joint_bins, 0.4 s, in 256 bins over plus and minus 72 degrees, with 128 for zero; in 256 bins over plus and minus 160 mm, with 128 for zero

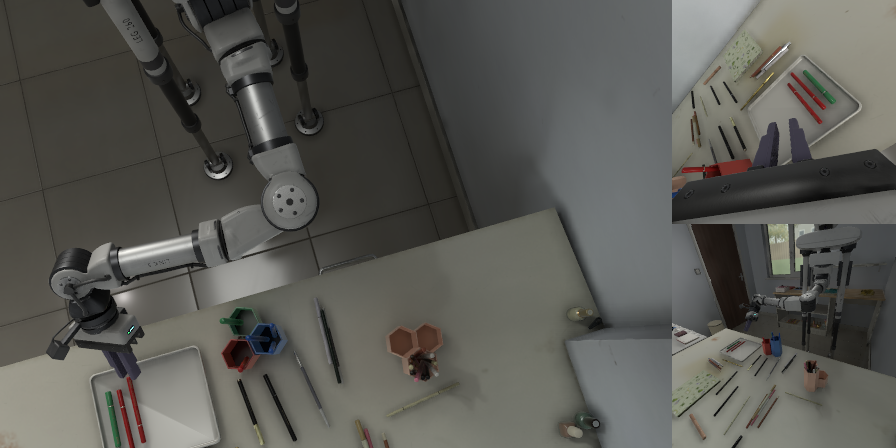R joints 1 80 92 103 147 92 -63, 697 -430 111, 71 -14 -69, -50 -79 -35, 16. Torso joints 605. Camera 832 -70 1258, -17 8 -98, 45 89 -1

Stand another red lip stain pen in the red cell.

139 126 135 113 130 123 78 37 127
